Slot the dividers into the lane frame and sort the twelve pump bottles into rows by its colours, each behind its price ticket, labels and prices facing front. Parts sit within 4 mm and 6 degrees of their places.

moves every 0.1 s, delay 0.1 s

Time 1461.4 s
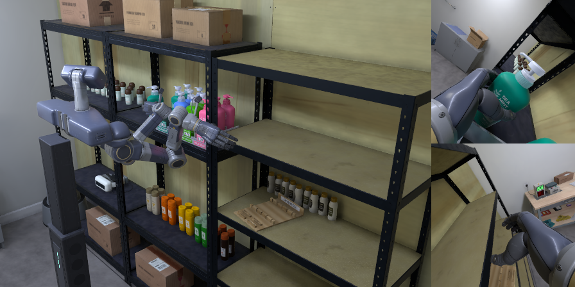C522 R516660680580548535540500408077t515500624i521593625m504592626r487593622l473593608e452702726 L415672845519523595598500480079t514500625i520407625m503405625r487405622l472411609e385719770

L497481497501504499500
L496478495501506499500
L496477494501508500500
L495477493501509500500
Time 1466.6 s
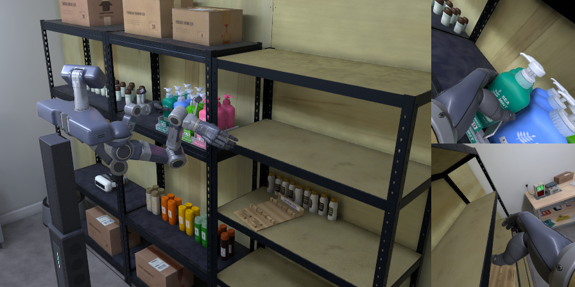C522 R516660680580548535540500408077t515500624i521593625m504592626r487593622l473593608e451702726 L437671825595523522523499403091t512505624i521404625m504395625r487396621l473403606e375731760

Lt498511497i501490498m500487498r499489497l498491495
L498502501t500501500i500495499m500496500r500496500l497492496
Lt501495501i500498500m500500501l497493496
Lt501492502i500499500m500503501r501502502l498495497
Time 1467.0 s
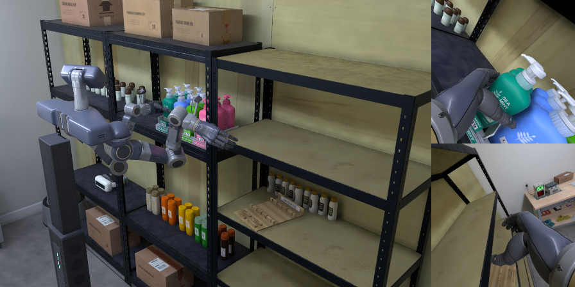C522 R515660680580548535540500408077t515500624i521593625m504592626r487593622l473593608e451702726 L437672826595523522523498403096t511512623i521395623m504385624r486386619l471395602e374731760

Lt501493502
Li500498500
hold
Li500497499
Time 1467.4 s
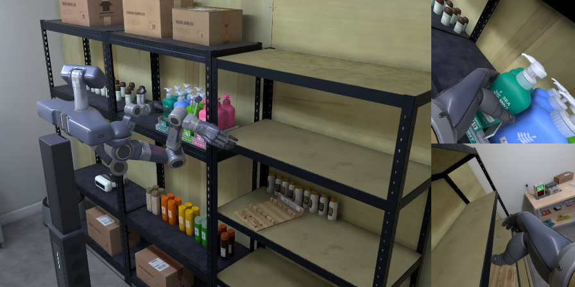C522 R515660680580548535540500408077t515500624i521593625m504592626r487593622l473593608e451702726 L437672826595523522523498403096t512506624i522392623m504387624r487387620l471393600e374731760

Li500496498
L498499500
L498499500500499500500
L498499500500498500500i500500501
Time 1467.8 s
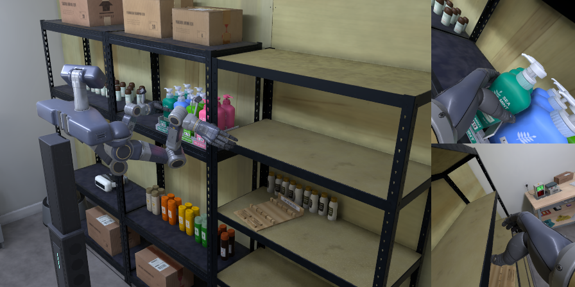C522 R515660680580548535540500408077t515500624i521593625m504592626r487593622l473593608e451702726 L437672826595523522523498403096t512505625i522389621m504387624r487387620l470393600e374731760

L498499499500497500500
L498500499501497500500t501499500
L498500500501497500500i500499500
L498500500501497499500
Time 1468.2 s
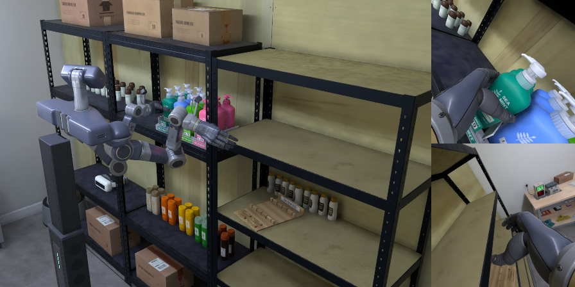C522 R515660680580548535540500408077t515500624i521593625m504592626r487593622l473593608e451702726 L437672825594523527528500404096t513505624i522389622m504387624r487387620l470393600e374731759

L498499500500498499500
L498500500500498500500t502497500
Lt503497500
Lt504498500
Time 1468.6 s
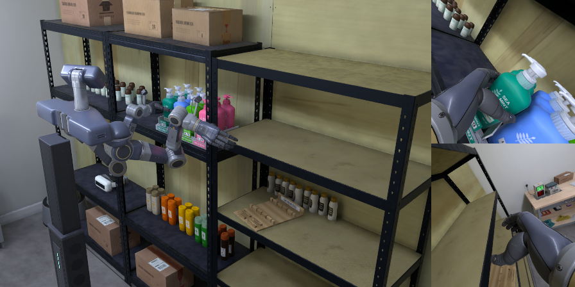C522 R515660680580548535540500408077t515500624i521593625m504592626r487593622l473593608e451702726 L437672825593523529530500405096t514505624i522388622m504387624r487387620l470393600e374731758

L498499501t504497500
Lt505496500
Lt504495500
Lt503495500
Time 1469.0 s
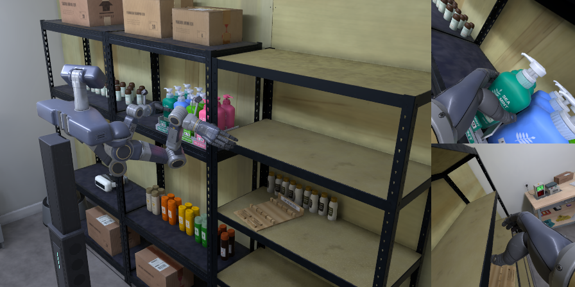C522 R515660680580548535540500408077t515500624i521593625m504592626r487593622l473593608e451702726 L437672825593523529530500405096t517503624i522388622m504387624r487387620l470393600e374731758

Lt500504500i499509503m500511501r500508501l501507504
Lt499507500i500508503m500512501
Lt498509500i500508503m500511501r500508501
Lt498506499i500506501m500505500r500506501
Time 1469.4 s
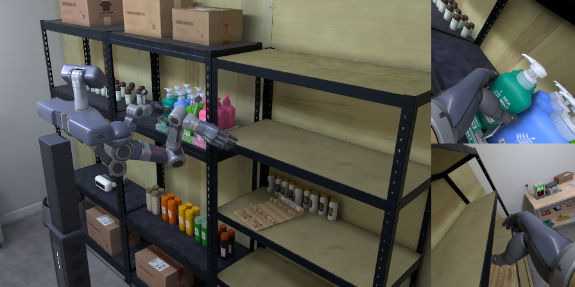C522 R515660680580548535540500408077t515500624i521593625m504592626r487593622l473593608e451702726 L437672826593523529530500405096t517509624i521396625m504398625r487395621l472401605e374731758

Lt496500500
Lt496496501
Lt497495501l500498499
hold
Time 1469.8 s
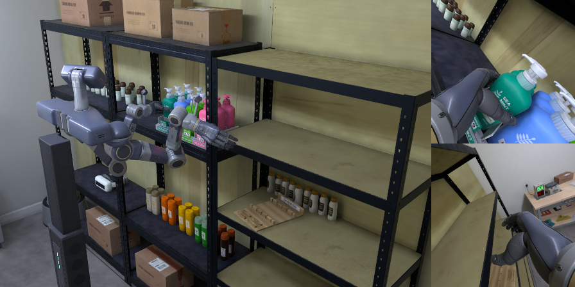C522 R515660680580548535540500408077t515500624i521593625m504592626r487593622l473593608e451702726 L437672826593523529530500405093t513508624i521401625m504400625r487399622l472402605e374731758

Lt499498500
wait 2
Lt503494500i500506500m500506500r500505500l500504502
Lm500511500r500511500
Lt503499500i500506500m500505500l500504502
Lt502496501i500502500m501500500r500499500l500505502
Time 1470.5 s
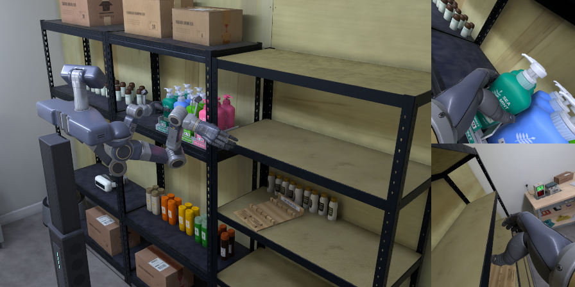C522 R515660680580548535540500408077t515500624i521593625m504592626r487593622l473593608e451702726 L437672825593523529530500405085t513505624i521405625m504406625r487405622l472404607e374731758

Lt501479502i500508501m500503500r501501500
Lt502460500i499516501m500508500r501502500
Lt503450495i499523500m500512499r501505500
L497497501i499524500m500513500r500506500
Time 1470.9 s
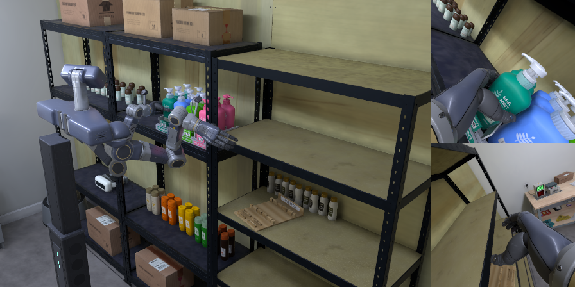C522 R515660680580548535540500408077t515500624i521593625m504592626r487593622l473593608e451702726 L437672825593523529530500405081t514502624i521407625m504406625r488405622l472408608e374731758

L497494501t502454494i500525499m500514499r500507500l500501500
L496494502500501499500
L496494501501503499500m501514499r501508501
L496495500
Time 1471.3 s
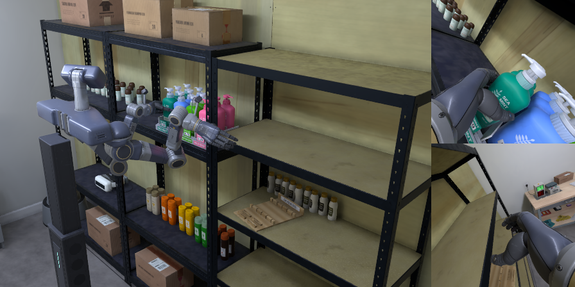C522 R516660681580548535540500408077t515500624i521593625m504592626r487593622l473593608e451702726 L437671826593523528529499404079t511501624i521407625m503406625r487405621l472409608e375730759

L496496500500502499500
L496495500
L497496499t507455495i500524500r500507500
hold
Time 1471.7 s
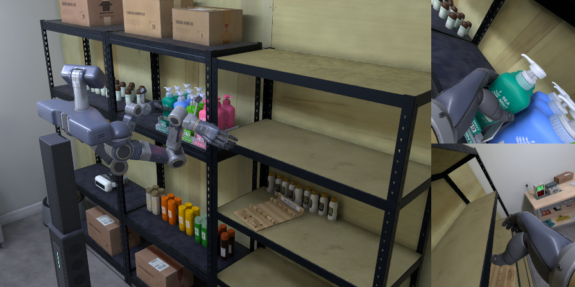C522 R515660680580548535540500408077t515500624i521593625m504592626r487593622l473593608e452702726 L436670827594522526527499404079t511501624i521408625m504406625r487405622l472409608e375730759

hold
L498499499500501500500
L497499499499502500500r501508501
L497500499499502500500
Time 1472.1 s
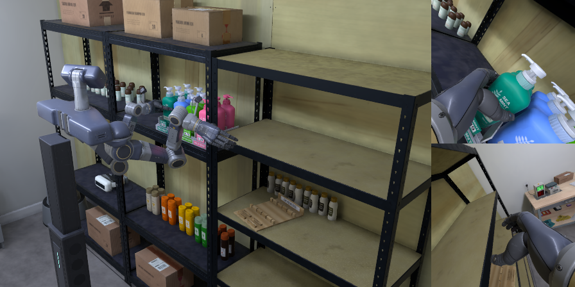C522 R516660680580548535540500408077t515500624i521593625m504592626r487593622l473593608e452702726 L437670826594523525526499403079t512501624i521408625m504406625r487405621l472409608e375730760

L497500499499502500500
L497501499
L497501499500501499500
hold
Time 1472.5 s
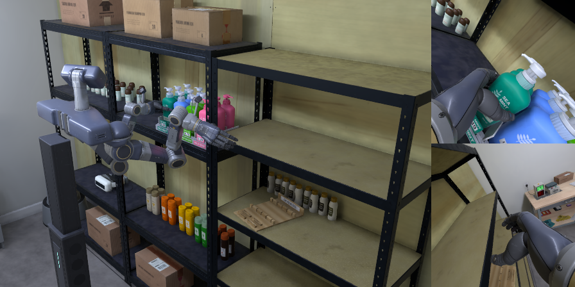C522 R515660680580548535540500408077t515500624i521593625m504592626r487593622l473593608e452702726 L437671826595523522523498403079t512501624i521408625m504406625r487405622l472409608e374731760

hold
hold
L498499500t498509499i500497501m500486500r500490499l500490496
Lt497512498i500492499m500482498r500484497l499486494
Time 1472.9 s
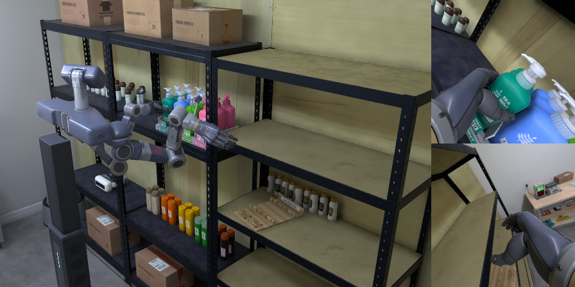C522 R515660680580548535540500408077t515500624i521593625m504592626r487593622l473593608e451702726 L437672826595522522523498403079t513501625i521408625m504406625r487405622l472409608e374731760

Li500489498r500483496l499486493
Lt498511496i500485496m500485497r499489497l498491495
L499502500t500499501i500493499m500494500r500495500
Lt501494502i500497500m500499501
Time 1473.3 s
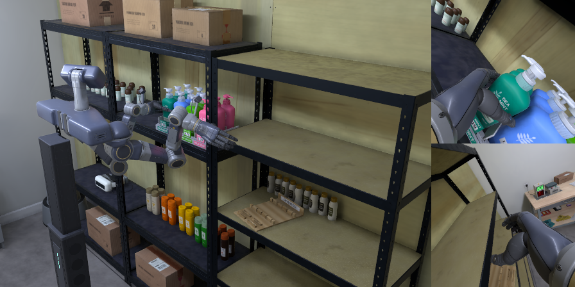C522 R515660680580548535540500408077t515500624i521593625m504592626r487593622l473593608e451702726 L436671826595522522523498403096t509514622i521394623m504385623r487387618l471394601e374731760

L498501500t502491502i501498499r500501501
Li501496499
hold
Lt501498500
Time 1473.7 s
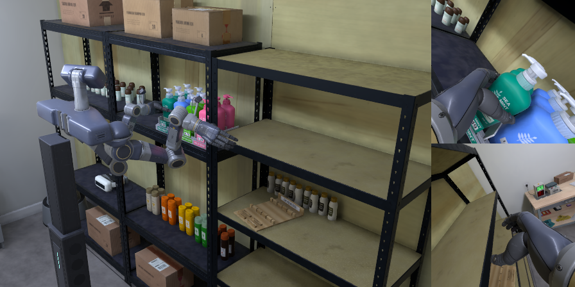C522 R515660680580548535540500408077t515500624i521593625m504592626r487593622l473593608e451702726 L437672826595522522523498403096t511506624i522391623m504386624r487388620l470392600e374731760

Lt502497501
Lt503497501
L497499500t504495502
L493499497t506493502
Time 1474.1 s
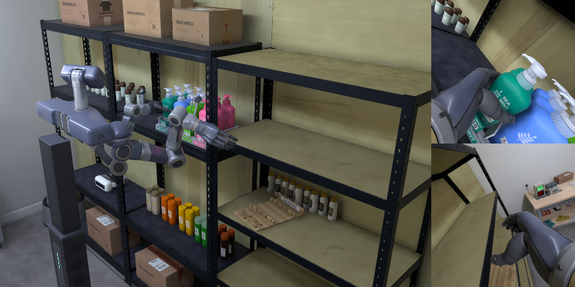C522 R515660680580548535540500408077t515500624i521593625m504592626r487593622l473593608e451702726 L437672826595523522523498403096t512505624i522389622m504386624r487388620l470392600e374731760

L488499493t507492501
L482499491t505496500
L478499490t501501499
L475500489t495506499
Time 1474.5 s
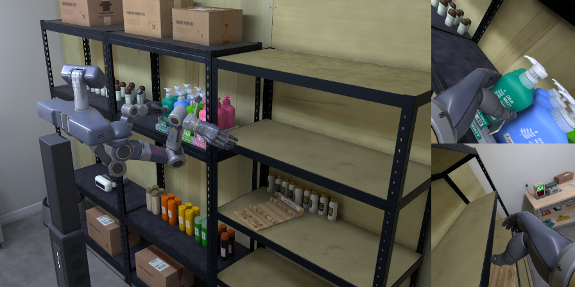C522 R515660680580548535540500408077t515500624i521593625m504592626r487593622l473593608e451702726 L431672823595522522523498403095t519498625i522389622m504386624r487388620l470392600e372733758

L473502486t493506499
L477506478
L483511470
L488516462
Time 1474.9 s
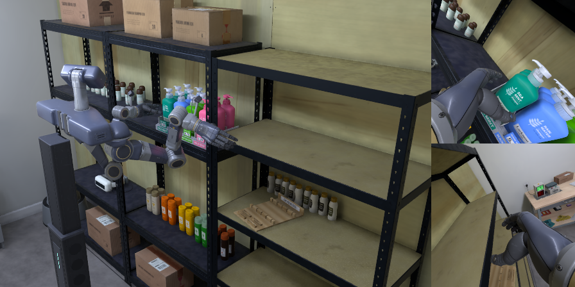C522 R515660680580548535540500408077t515500624i521593625m504592626r487593622l473593608e451702726 L421674815595522522523498403096t512504624i522389622m504386624r487388620l470392600e364738755

L491519456
L495521455
L499523455
L502524455
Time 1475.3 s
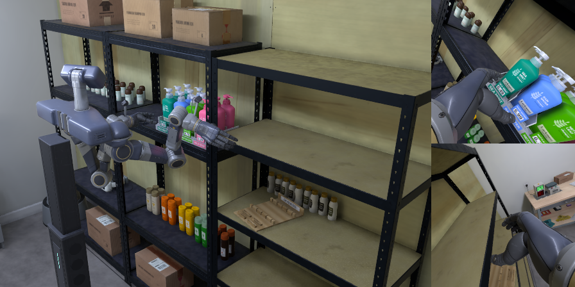C522 R515660680580548535540500408077t515500624i521593625m504592626r487593622l473593608e451702726 L418683795595522522523498403096t512505624i522389622m504386624r487388620l470392600e347746752

L503524455
L502524455
L502524455
L502522458
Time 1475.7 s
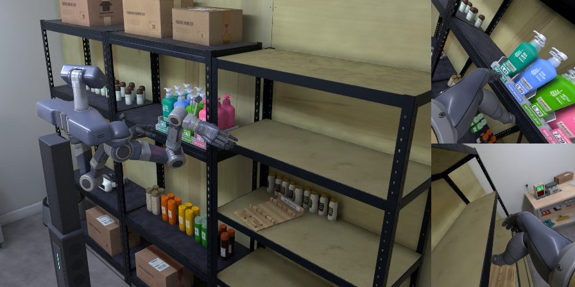C522 R515660680580548535540500408077t515500624i521593625m504592626r487593622l473593608e451702726 L419694775595522522523498403096t512505624i522389622m504386624r487388620l470392600e338748753

L501520462
L501517467
L501514473
L500511479
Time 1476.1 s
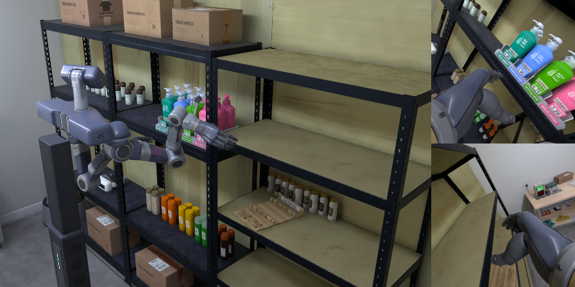C522 R515660680580548535540500408077t515500624i521593625m504592626r487593622l473593608e451702726 L420702759595522522523498403096t512505624i522389622m504386624r487388620l470392600e337748752

L499508484
L499504492
hold
hold
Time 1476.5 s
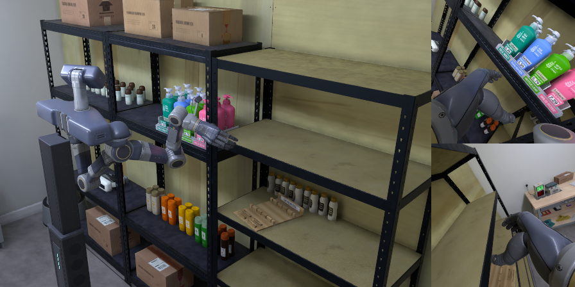C522 R515660680580548535540500408077t515500624i521593625m504592626r487593622l473593608e451702726 L421705753595523522523498403096t512505624i522389622m504386624r487388620l470392600e337748751

hold
hold
L498495508
L498491517500499500500
L497488525501499500500
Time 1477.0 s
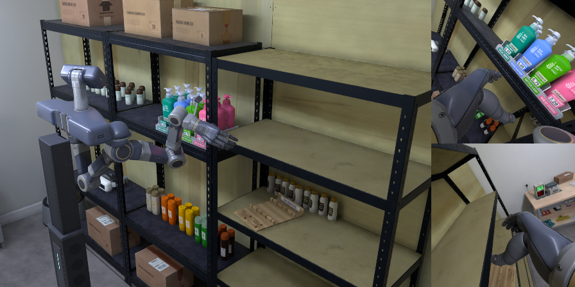C522 R515660680580548535540500408077t515500624i521593625m504592626r487593622l473593608e451702726 L421703757595523523524498403096t512505624i522389622m504386624r487388620l470392600e337748752

L497484532
L497481539501499500500
L497479543
L497478545500498499500e510498496
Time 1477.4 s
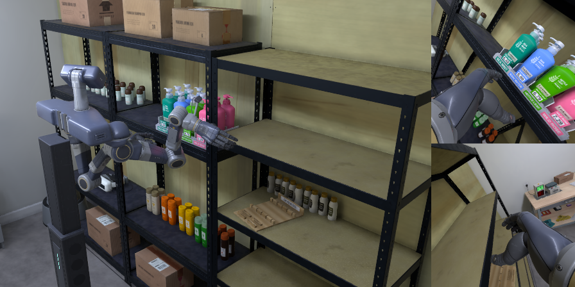C522 R515660680580548535540500408077t515500624i521593625m504592626r487593622l473593608e451702726 L421695774594523524524499403096t512505624i522389622m504386624r487388620l470392600e338748753

L496477545
L496477545500499500500
L496476545
L496476545501499500500
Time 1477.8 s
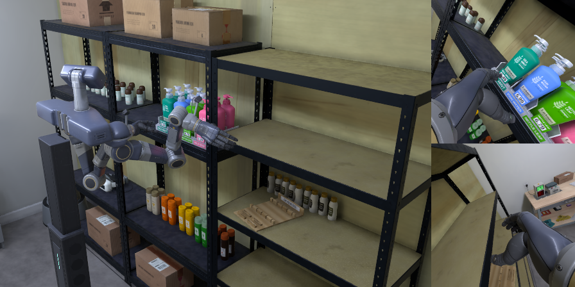C522 R515660680580548535540500408077t515500624i521593625m504592626r487593622l473593608e452702726 L420685794594523525526499403096t512505624i522389622m504386624r487388620l470392600e347746751

L495477545
L496479542500499500500
L497480538
L497483531
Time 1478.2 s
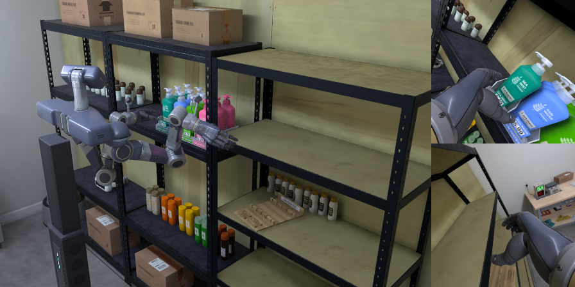C522 R515660680580548535540500408077t515500624i521593625m504592626r487593622l473593608e452702726 L420676813594523526527500404096t512505624i522389622m504386624r487388620l470392600e363739754

L499487524
L505492514
L512496506
L515498501
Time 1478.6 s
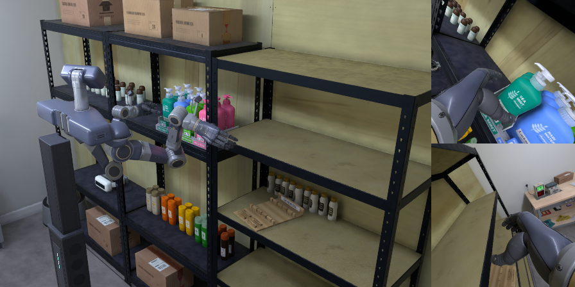C522 R515660680580548535540500408077t515500624i521593625m504592626r487593622l473593608e452702726 L423672820594523526527500404096t512505624i522389622m504386624r487388620l470392600e370735757

L514499499
L508500498
hold
hold
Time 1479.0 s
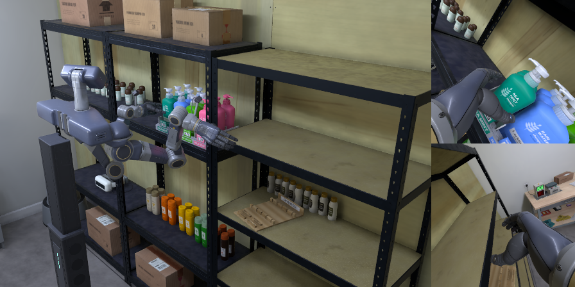C522 R516660680580548535540500408077t515500624i521593625m504592626r487593622l473593608e452702726 L427672820594523526527500404096t512505624i522389622m504386624r487388620l470392600e371734756

hold
hold
Lt499501500
hold
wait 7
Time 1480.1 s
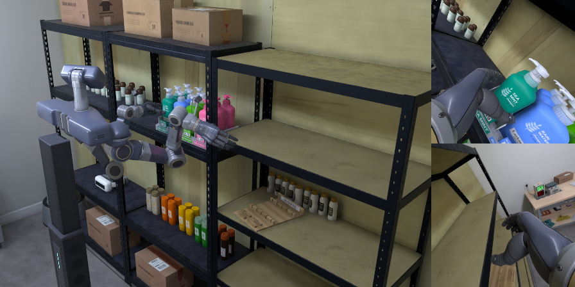C522 R515660680580548535540500408077t515500624i521593625m504592626r487593622l473593608e452702726 L427672820594523526527500404096t511506624i522389622m504386624r487388620l470392600e370734756

L504499503
L511499505
L513499506
L512500507
